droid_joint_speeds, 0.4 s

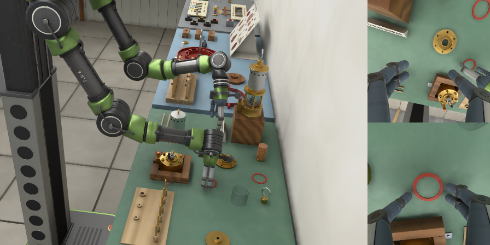R joints -4 21 64 40 -81 93, 595 -114 872, 0 0 -100, -7 -100 0, 62, tips 0 -40 145, 12 39 147, -12 39 146. L joints -8 23 86 38 -93 116, 609 79 1022, 0 0 -100, 19 -98 0, 74, tips 0 46 145, 12 -45 147, -12 -45 146. Torso joints 759. Base. Camera 532 -1344 1901, -3 84 -54, 99 9 8

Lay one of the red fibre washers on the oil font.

[0.00, 0.02, -0.08, 0.01, 0.05, -0.05, 0.51, 0.000, 0.000, 0.000, 0.000, 0.000, 0.000, 0.000, 0.000, 0.000, 0.00, 0.00, 0.00, 0.00, 0.00, 0.00, 0.41, 0.000, 0.000, 0.000, 0.000, 0.000, 0.000, 0.000, 0.000, 0.000, 0.000, 0.000, 0.000, 0.000]
